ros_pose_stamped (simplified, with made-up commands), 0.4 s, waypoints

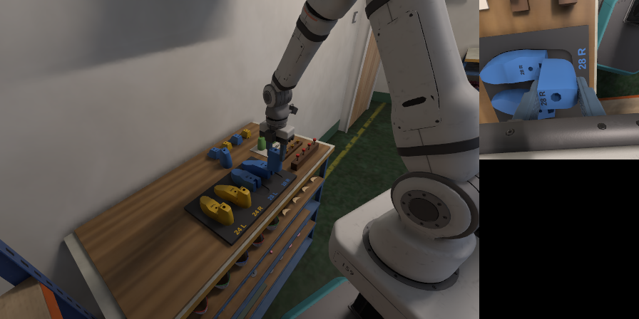R 74 -443 136, 0 0 -100, -33 94 0, 43. Base. Camera 462 78 589, -34 -74 -58, -88 47 -8
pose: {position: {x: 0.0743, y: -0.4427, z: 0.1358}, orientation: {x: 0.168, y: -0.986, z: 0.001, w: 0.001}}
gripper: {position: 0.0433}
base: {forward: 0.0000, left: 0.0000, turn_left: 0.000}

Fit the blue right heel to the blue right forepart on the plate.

pose: {position: {x: 0.0723, y: -0.4413, z: 0.1313}, orientation: {x: 0.168, y: -0.986, z: 0.001, w: 0.002}}
gripper: {position: 0.0297}
base: {forward: -0.0001, left: 0.0000, turn_left: 0.000}
